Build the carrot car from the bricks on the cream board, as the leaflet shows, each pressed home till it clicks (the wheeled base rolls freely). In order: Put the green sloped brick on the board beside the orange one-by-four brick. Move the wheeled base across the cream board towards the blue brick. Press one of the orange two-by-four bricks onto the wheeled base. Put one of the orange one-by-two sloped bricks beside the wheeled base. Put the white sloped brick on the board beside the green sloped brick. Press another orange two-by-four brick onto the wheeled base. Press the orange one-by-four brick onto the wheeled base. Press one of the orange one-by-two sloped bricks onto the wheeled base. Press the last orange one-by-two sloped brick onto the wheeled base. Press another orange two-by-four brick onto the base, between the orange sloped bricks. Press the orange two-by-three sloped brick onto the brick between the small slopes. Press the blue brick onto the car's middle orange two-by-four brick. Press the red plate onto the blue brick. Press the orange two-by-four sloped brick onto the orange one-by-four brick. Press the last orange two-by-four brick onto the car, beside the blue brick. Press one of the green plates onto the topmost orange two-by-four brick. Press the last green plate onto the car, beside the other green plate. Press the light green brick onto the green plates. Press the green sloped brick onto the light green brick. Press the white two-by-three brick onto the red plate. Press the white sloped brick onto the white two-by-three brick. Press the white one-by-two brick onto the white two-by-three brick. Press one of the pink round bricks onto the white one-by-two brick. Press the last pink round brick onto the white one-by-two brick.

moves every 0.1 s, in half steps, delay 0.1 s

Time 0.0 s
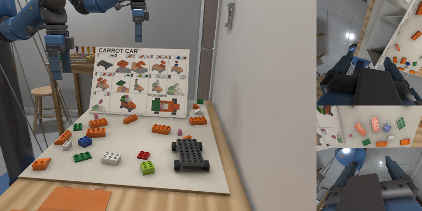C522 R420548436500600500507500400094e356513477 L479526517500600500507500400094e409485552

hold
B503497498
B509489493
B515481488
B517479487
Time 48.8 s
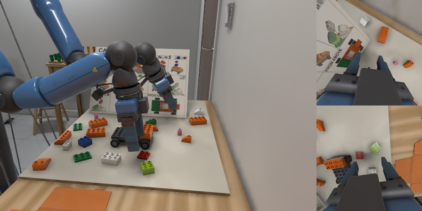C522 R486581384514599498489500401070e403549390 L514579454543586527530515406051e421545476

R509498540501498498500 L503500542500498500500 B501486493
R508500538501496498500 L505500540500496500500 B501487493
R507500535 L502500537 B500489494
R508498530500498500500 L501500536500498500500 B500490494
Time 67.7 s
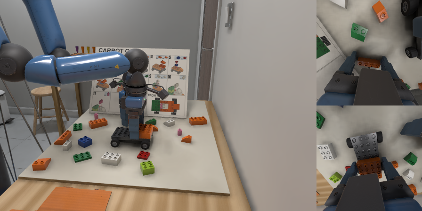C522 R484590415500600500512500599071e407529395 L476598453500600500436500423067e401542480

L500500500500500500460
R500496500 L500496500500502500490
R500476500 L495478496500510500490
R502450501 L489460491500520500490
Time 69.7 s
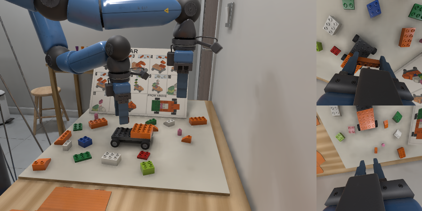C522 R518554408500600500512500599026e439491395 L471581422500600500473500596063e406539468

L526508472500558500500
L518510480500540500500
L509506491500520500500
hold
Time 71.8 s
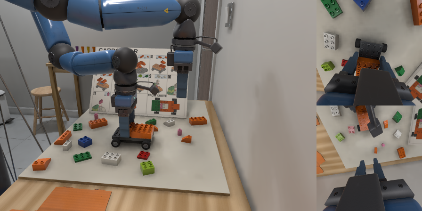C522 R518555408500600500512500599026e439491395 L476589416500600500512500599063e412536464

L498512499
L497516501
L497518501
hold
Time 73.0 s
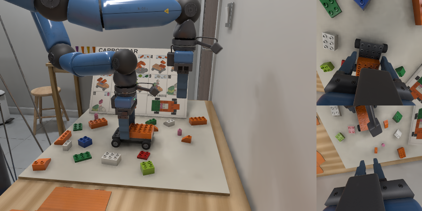C522 R518555408500600500512500599026e439491395 L476590416501600500512500599073e411536464

L500470500
L501448507
L503446543500496500500
L509460581501490503460
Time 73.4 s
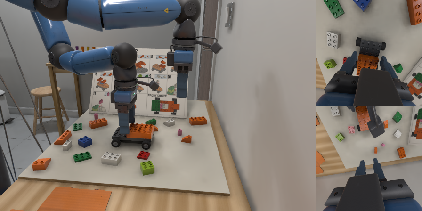C522 R518555408500600500512500599026e439491395 L476584417501600500512500599070e412536464

L541480593501484503460
L573500581500482500470
L587520546500486500500
L584536514502490501500
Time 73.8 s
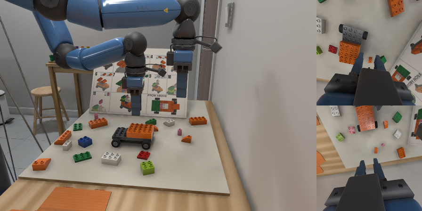C522 R518554408500600500512500599026e439491395 L485579434500600499501501600030e414536469

L558542498503492499500
L529540494501496498500
L511524496
hold
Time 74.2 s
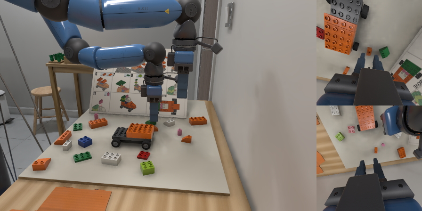C522 R518555408500600500512500599026e439491395 L497587436499600500496500600026e424531467

hold
L500500500
hold
hold
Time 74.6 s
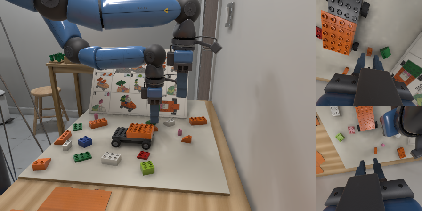C522 R518555408500600500512500599026e439491395 L498588436500600500496500600026e424530467

hold
hold
hold
hold
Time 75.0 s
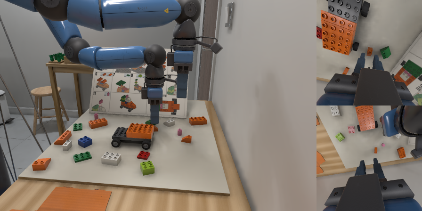C522 R518555408500600500512500599026e439491395 L498588436500600500496500600026e424531467

L498498499
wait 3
L497512501500498500500
L497526501500496500500
L497532501
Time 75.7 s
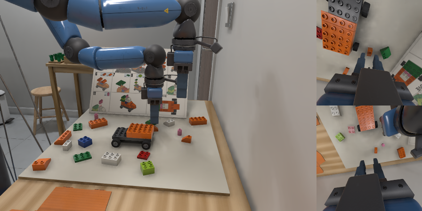C522 R518555408500600500512500599026e439491395 L498589435500600500495500600026e424531467

L500530500500498500500
L500524500
L500516500
hold
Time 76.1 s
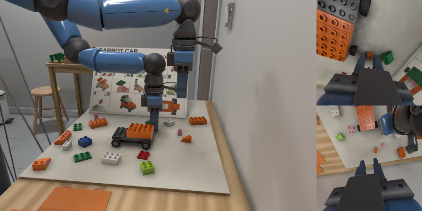C522 R518555408500600500512500599026e439491395 L497596436500600500494500600026e424531467

hold
L500498500500500500474
hold
L500500500
hold
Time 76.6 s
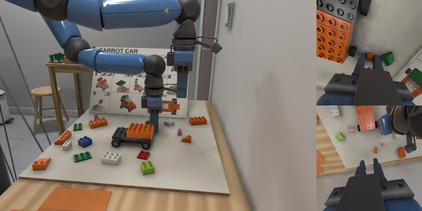C522 R518555408500600500512500599026e439491395 L497597436500600500494500600026e425530467

hold
hold
hold
hold
L493476501500490500500
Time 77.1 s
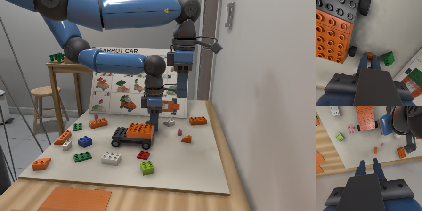C522 R518555408500600500512500599026e439491395 L498597436500600500494500600015e425530467

L485456500500476500500
L471452500500454500500
L459458499500434500500
L455464497500424500500
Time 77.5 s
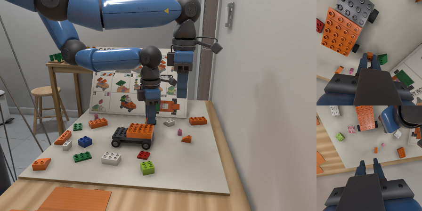C522 R518555408500600500512500599026e439491395 L493588436501600500468500595015e421533468

L456470495501420503500
L460478491501418503500
L464482488499418502500
L466482487500420500500
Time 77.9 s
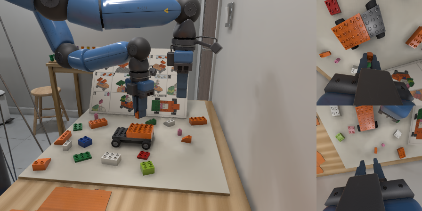C522 R518555408500600500512500599026e439491395 L484582434500600500420500559015e414536470

L468484483500420500500
L470486480500418500500
L473488477500418500500
L477490474499418502500
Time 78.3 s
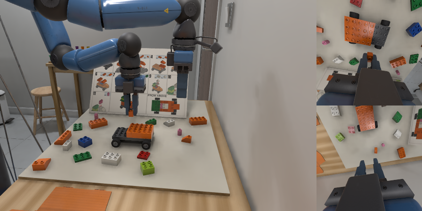C522 R518555408500600500512500599026e439491395 L477579430500600500400500502015e410538470

L480492471499418502500
L484494468500418500500
L485496465500418500500
L487498461500418500500
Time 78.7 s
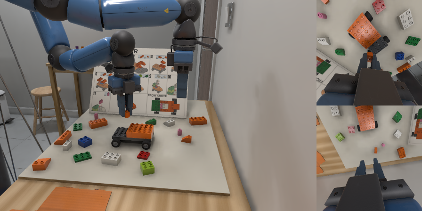C522 R518555408500600500512500599026e439491395 L473578424500600500417500444015e409538468

L490500460500418500500
L494504460498420499500
L497510459498426499500
L497520468499444502500
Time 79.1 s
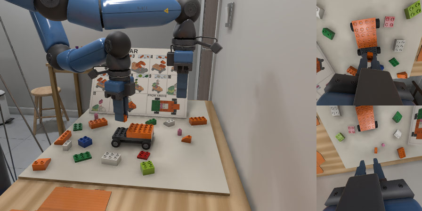C522 R518555408500600500512500599026e439491395 L471578415500600500464500407015e410536464

L499522478500462500500
L500514489500480500500
hold
hold
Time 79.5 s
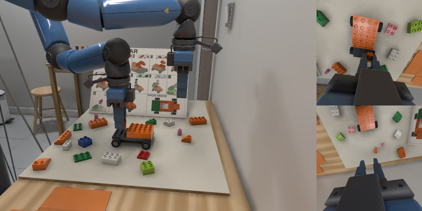C522 R518555408500600500512500599026e439491395 L471582411500600500488500401015e411535461

L497500501
hold
hold
L501500498
L503502499
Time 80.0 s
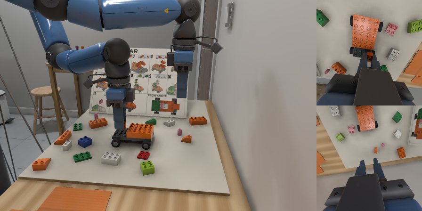C522 R518555408500600500512500599026e439491395 L471582411500600500488500401015e410535461

L503504499
L500506500
L500510500499500497500
L500514500
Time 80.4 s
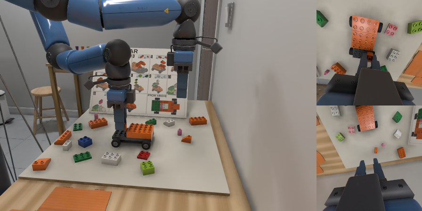C522 R518555408500600500512500599026e439491395 L471583410500600500488500401015e411535461

L500516500500500500500
L501514498
L503514497
L503514499
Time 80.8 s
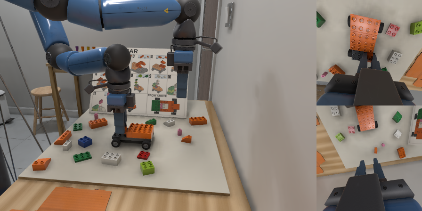C522 R518555408500600500512500599026e439491395 L472586410500600500488500401015e410535461

L500508504
L499504506
L499506506
L501508503
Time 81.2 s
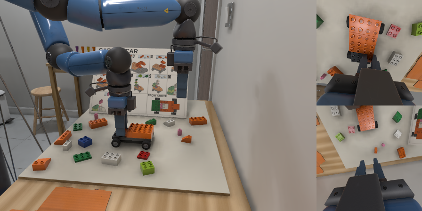C522 R518555408500600500512500599026e439491395 L472588410500600500488500401015e410536462

L500510500
L500510500
hold
L497508501
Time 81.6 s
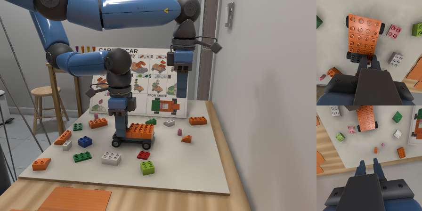C522 R518554408500600500512500599026e439491395 L472589410500600500488500401015e411535461

hold
hold
hold
L497504501
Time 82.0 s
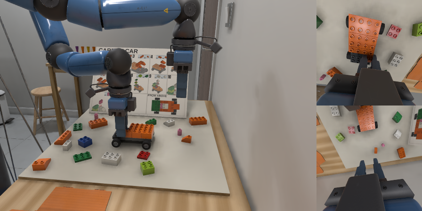C522 R518555408500600500512500599026e439491395 L472589410500600500488500401015e411535461

L497500501500500500510
L500500500500500500507
L500500500
hold
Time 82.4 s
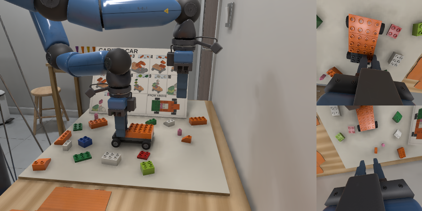C522 R518555408500600500512500599026e439491395 L472589410500600500488500401015e410536462

hold
hold
L500494500
L500474500
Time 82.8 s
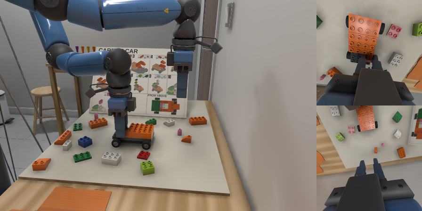C522 R518555408500600500512500599026e439491395 L472589410500600500488500401022e410536462

L504452502501506498500
L523450513501532492500
L541462525504560486520
L554476531505574485500
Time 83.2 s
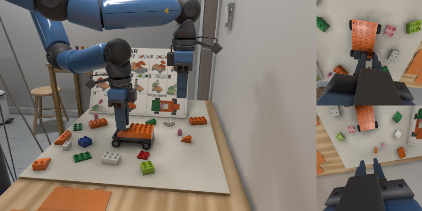C522 R518555408500600500512500599026e439491395 L474581412503600500477501403022e411535461

L558486533507578484500
L561490534511580481500
L561492534513580482500
L560494536517578481500
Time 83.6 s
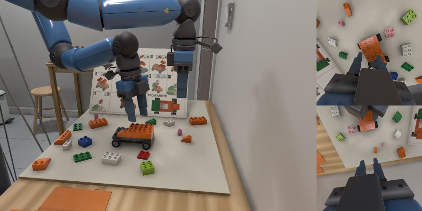C522 R518555408500600500512500599026e439491395 L487577419516599500428511431042e413535464

L560496536520576480500
L563496535522578481500
L567496537523576482500
L568496540526576481500
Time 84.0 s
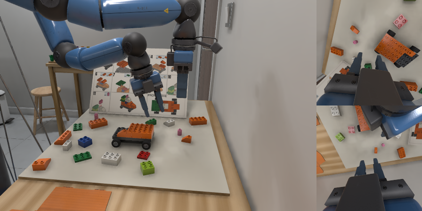C522 R518555408500600500512500599026e439491395 L500576427529596500406529485042e415535466

L568496540528574482500
L570498540531574481500
L572498544535572481500
L577498548537570482500
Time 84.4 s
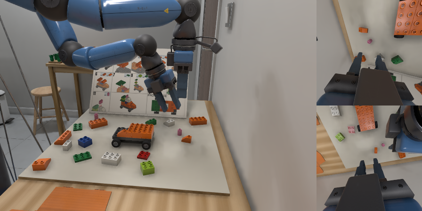C522 R518555408500600500512500599026e439491395 L516576435542591500418538543042e419534469

R502502501501502498500 L581498548537568482500
R510518511497506488500 L588502553539566482500
R519534522490512474500 L592500555539560482500
R525540527487522457500 L584500551531546485500
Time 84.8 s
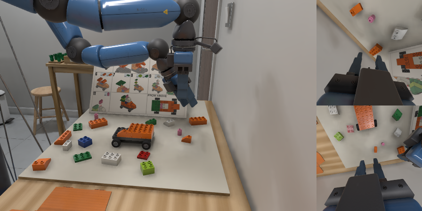C522 R519556409504600499514500599026e438493395 L534576446554584500457527586042e426530471

R528538526488526444500 L574500545522532490500
R522534523490520454500 L557500535514520493500
R515526520495512472500 L539500524508510497500
R509514513498506486500 L521500512
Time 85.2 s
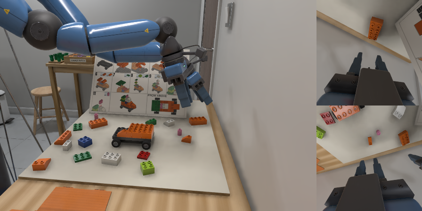C522 R524565414535593488530501595026e426510400 L550576456560580500484513598042e437523474

L507500503
R500502500501500498500
R498500499
hold
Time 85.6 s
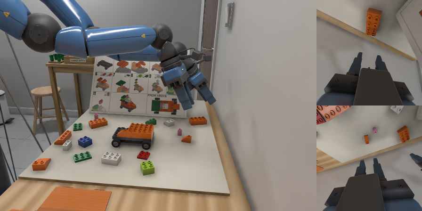C522 R526567416541590486533500594026e425511401 L553577458560580500485511598042e440521474

hold
hold
R500500500
R500506500e500506500 L500498500e497508501
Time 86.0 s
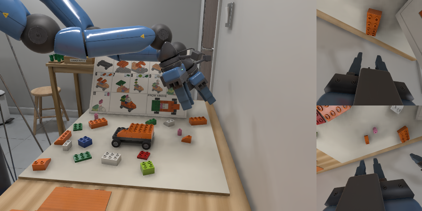C522 R526567416541590486533500595026e425511401 L553576458560580500485511598042e440521474

R500514500e500514500 Le497518501
R500522500e500524500 Le497526501
R500528500e500528500 Le497532501
R500532500e500534500 L500498500e497536501
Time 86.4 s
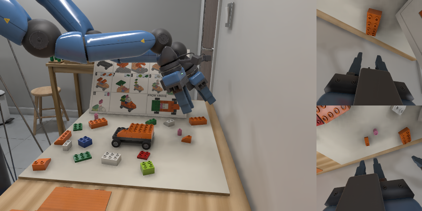C522 R526571416541590486533500595026e425514401 L553576458560580500485511598042e439524474

R500534500e500538500 Le500538500
R498536499e500538500 Le500538500
R498538499e500538500 Le502536501
R500536500e500536500 Le503534499
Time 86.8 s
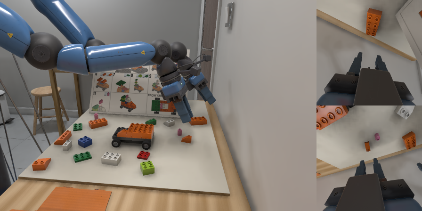C522 R526579416541590486533500595026e425522401 L553576458560580500485511598042e439533474

R500532500e500532500 Le503532499
R500524500e500528500 L500500500e503526499
R500518500e500520500 Le502520501
R497512501e500514500
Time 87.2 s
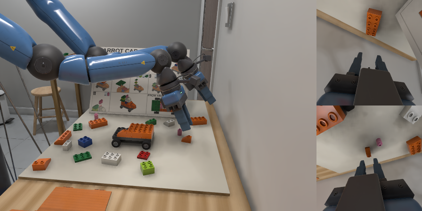C522 R526586416541590486533500595026e425530401 L553576458560580500485511598042e440539474

hold
R500502500
R500500500
hold
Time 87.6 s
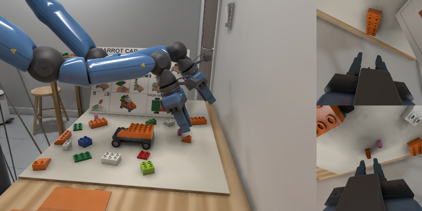C522 R526587416541590486533500595026e425531401 L553576458560580500485511598042e440541474

hold
R500512500
R497526501500502500500
R497532501
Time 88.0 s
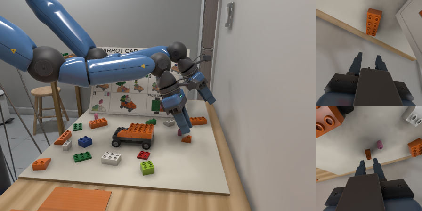C522 R526589416541590486533500594026e425531401 L553576458560580500485511598042e440541474

R500530500
R500524500
R498516499
R500508500
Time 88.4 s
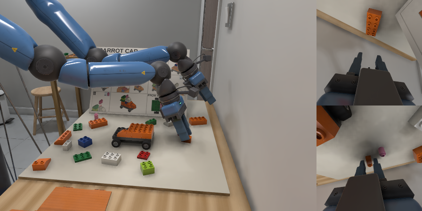C522 R525595416541590486534500594026e425530402 L553576458560580500485511598042e440541474

hold
hold
R497500501500500500474
R497500501
hold
